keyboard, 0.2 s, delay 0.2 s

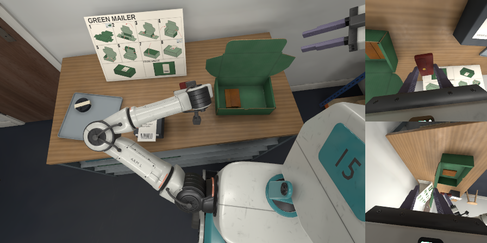R 424 552 520, -73 62 27, -21 17 -96, 49. L -14 691 404, -14 82 56, -97 -1 -23, 51. Base. Camera 819, -5 93 36, 100 5 0

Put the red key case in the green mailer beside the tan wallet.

L> d60 w4 e2 x13
